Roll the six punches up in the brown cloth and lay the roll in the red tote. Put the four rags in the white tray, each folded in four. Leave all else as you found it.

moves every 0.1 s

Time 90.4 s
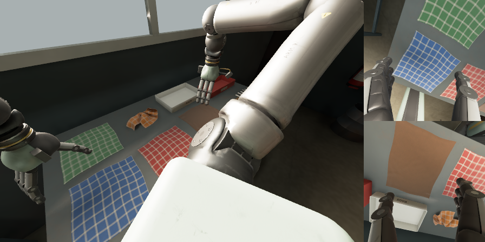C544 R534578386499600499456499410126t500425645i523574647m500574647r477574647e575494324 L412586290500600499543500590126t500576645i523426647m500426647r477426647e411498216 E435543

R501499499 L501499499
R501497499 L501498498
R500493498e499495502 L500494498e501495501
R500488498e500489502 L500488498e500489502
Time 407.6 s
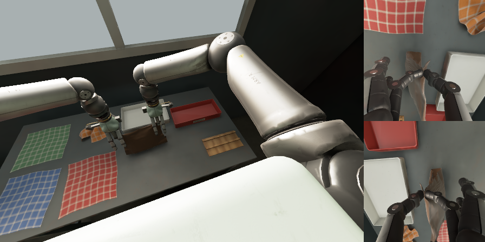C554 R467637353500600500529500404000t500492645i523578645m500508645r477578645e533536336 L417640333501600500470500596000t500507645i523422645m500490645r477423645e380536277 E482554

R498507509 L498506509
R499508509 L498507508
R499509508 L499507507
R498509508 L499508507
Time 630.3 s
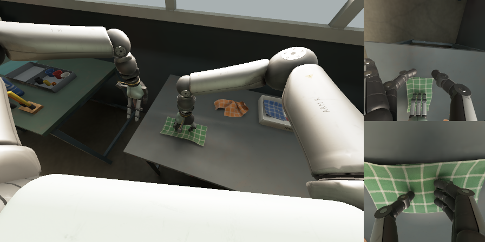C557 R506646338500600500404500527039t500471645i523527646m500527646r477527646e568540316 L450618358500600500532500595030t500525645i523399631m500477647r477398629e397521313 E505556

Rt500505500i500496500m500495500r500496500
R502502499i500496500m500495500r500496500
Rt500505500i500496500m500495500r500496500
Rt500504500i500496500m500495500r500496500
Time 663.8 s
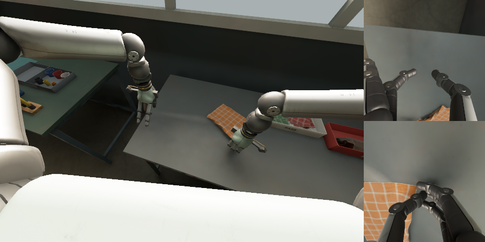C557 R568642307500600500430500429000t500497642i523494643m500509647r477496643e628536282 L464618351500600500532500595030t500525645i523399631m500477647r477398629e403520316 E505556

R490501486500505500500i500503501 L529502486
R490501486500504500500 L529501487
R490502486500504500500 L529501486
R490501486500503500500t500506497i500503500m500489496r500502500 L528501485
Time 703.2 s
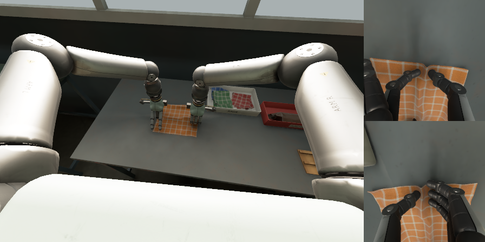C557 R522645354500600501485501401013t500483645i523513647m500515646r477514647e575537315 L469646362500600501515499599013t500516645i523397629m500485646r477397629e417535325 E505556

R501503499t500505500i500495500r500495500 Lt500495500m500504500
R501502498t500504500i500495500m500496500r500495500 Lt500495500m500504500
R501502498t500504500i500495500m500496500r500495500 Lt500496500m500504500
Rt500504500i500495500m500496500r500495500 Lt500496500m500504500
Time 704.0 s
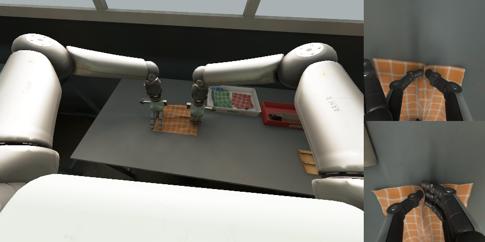C557 R522645354500600501485501401001t500490646i523502647m500509647r477504647e575537315 L469646362500600501515499599002t500510645i523397629m500490647r477397629e417535325 E505556

Rt500508497i500497498m500495498r500497498 Lt500490496i500505505m500514494r500506505
Rt500512496i500496498m500494498r500496498 Lt500489495i500508506m500515493r500506505
Rt500512495r500496498 Li500507506r500506505
Li500506505r500506505
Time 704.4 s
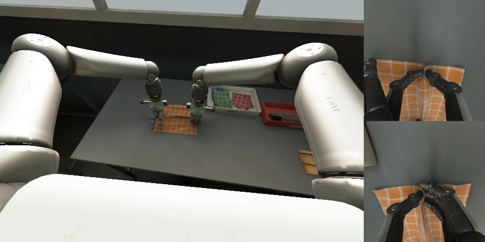C557 R522645354500600501485501401001t500490645i523498646m500509647r477502646e575537315 L469646362500600501515499599001t500509645i523404635m500491646r477403634e417535325 E505556

Ri500498499 L499502498t500490496i500507505r500507505
Lr500507504
Lr500507504
L500503498i500504503r500507504
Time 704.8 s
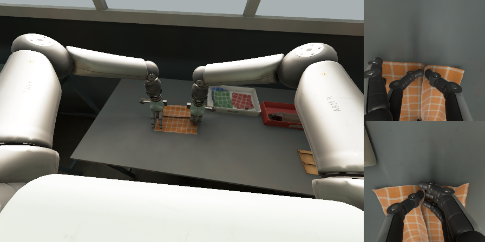C557 R522645354500600501485501401000t500490645i523497645m500509647r477501645e575537315 L469646362500600501515499599001t500509645i523411640m500491646r477412640e417535325 E505556

Li500505503r500507504
Li500504502r500507504
Li500500499r500506503
Li500501500
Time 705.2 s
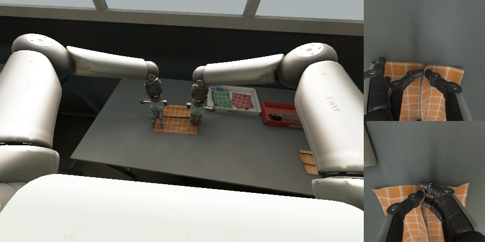C557 R522645354500600501485501401000t500490645i523497645m500509647r477501645e575537315 L469647362500600501515499599001t500509645i523416643m500491646r477418644e417535325 E505556

Li500504502r500503501
Li500506503
hold
Li500503501
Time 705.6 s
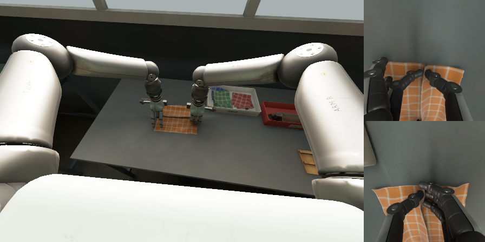C557 R522645354500600501485501401000t500490645i523497645m500509647r477501645e575537315 L469647362500600501515499599001t500509645i523420644m500491646r477422645e417535325 E505556

Li500503501
hold
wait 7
R500494497 L499493495
R500485495 L499484493
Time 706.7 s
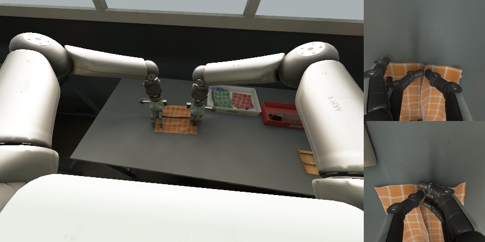C557 R522644353500600500485500401000t500491645i523497645m500509648r477501645e575536315 L468645361500600500515500599000t500509645i523422645m500491646r477422645e416535324 E505556

R500478492m500492497 L500477491
R499476488 L499475488
R498477485 L499477485
R498478484 L498478483
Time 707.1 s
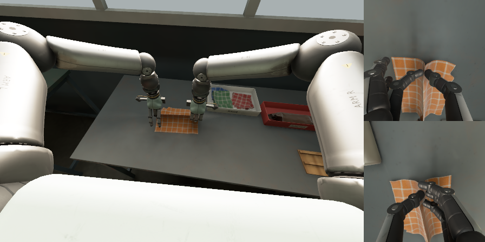C557 R522634348500600501485501401000t500492645i523497645m500509648r477501645e579531314 L468635356500600501515499599000t500509645i523422645m500491646r477422645e412529322 E505556

R498480483 L498480482
R498480482 L498480481
R498480481 L498480481
R498480481 L498480481
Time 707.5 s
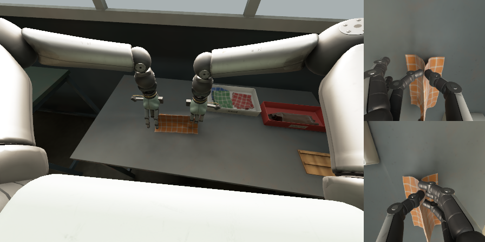C557 R521626341500600501485501401000t500492645i523497645m500509648r477500645e582525312 L467626349500600501515499599000t500509645i523422645m500491646r477422645e407525319 E505556

R497481480 L498481480
R498483480 L498483479e494489493
R497484479e504489496 L498485479
R497486477e503491497 L498486477
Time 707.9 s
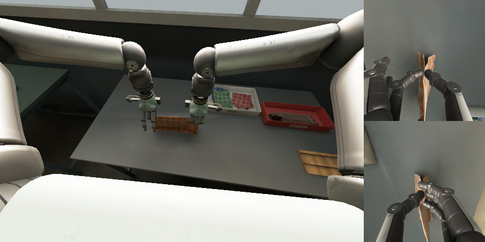C557 R519618332500600501485501401000t500492645i523497645m500509648r477500645e584521310 L465619340500600501515499599000t500509645i523422645m500491646r477422645e402520315 E505556

R497487476e503491497 L498487475
R497489475e501488496 L497488475
R497489475e499482494 L497489475
R497490475499500501500e499484494 L498490476
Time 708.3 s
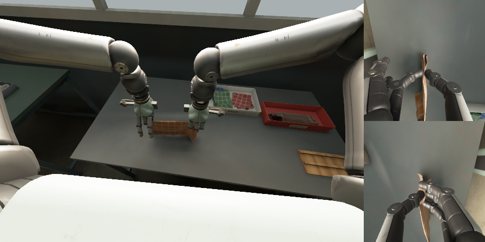C557 R518614322500600501485501401000t500492644i523497645m500510648r477500645e584515308 L464614330500600501515499599000t500509645i523422645m500491646r477422645e398517312 E505556

R497491478 L499492478e497490494
R498493483 L499493482e500486494
R500496489t500509496 L500495489e501490496
L500498496
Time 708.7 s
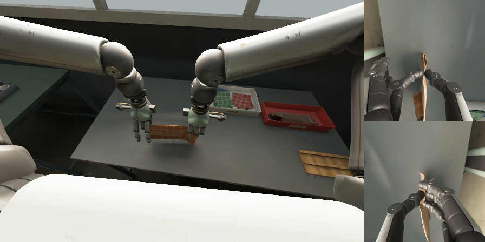C557 R517612316500600500485500401000t500492644i523497645m500510648r477500645e585512307 L463612324500600501515499599000t500509645i523422645m500491646r477422645e397512310 E505556

L500500499499500500500
hold
hold
L501499499
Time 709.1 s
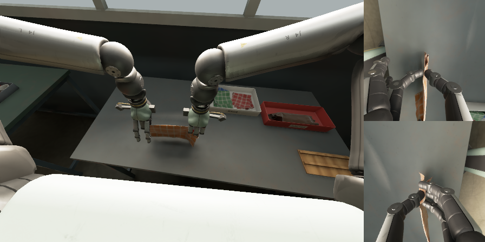C557 R517612316500600500485500401000t500492644i523497645m500510648r477500645e585512306 L463612324500600500515500599000t500509645i523422645m500491646r477422645e397512309 E505556

L502499499
hold
hold
hold
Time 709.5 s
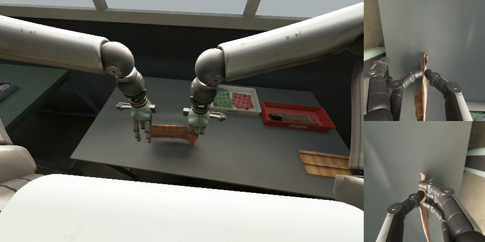C557 R517612316500600500485500401000t500492644i523497645m500510648r477500645e585512307 L463612324500600500515500599000t500509645i523422645m500491646r477422645e397512310 E505556

hold
hold
L501499499
hold
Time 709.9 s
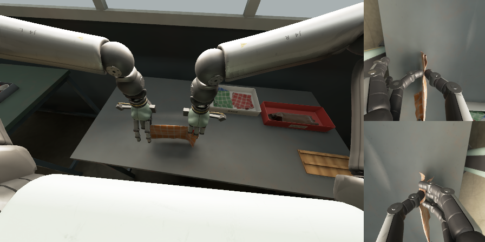C557 R517612316500600500485500401000t500492644i523497645m500510648r477500645e585512307 L464612324500600500515500599000t500509645i523422645m500491646r477422645e397512310 E505556

hold
hold
hold
hold
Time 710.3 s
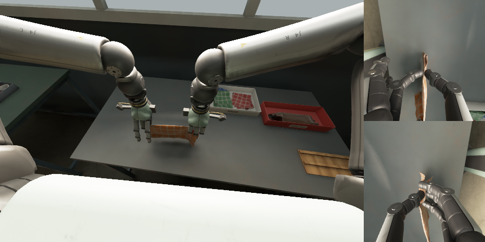C557 R517612316500600500485500401000t500492644i523497645m500510648r477500645e585512306 L464612324500600500515500599000t500509645i523422645m500491646r477422645e397512310 E505556

hold
hold
hold
hold
